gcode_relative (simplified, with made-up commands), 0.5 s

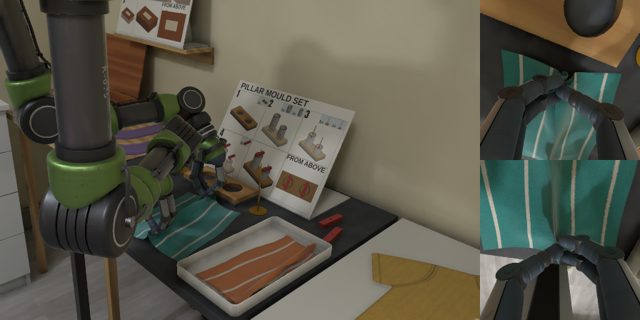R 310 44 844, 1 -1 -100, 36 -93 1, 0, tips 0 -4 142, 12 7 144, -12 8 144. L 510 122 843, -1 1 -100, 36 -93 -2, 0, tips 0 4 141, 12 -4 144, -12 -4 144. Base. Camera -129 -767 1394, 59 71 -39, 78 -63 5

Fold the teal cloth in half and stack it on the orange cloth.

T1 G91 G1 X-4.8 Y2.3 Z67.0 A0.4 B0.5 C-14.1 S0.0
T2 G91 G1 X7.5 Y-50.9 Z68.2 A0.5 B0.1 C-14.1 S0.0
T2 M100 (thumb) 0.0 -1.6 0.4
T2 M100 (index) 0.0 1.2 -0.5
T2 M100 (middle) 0.0 1.2 0.2
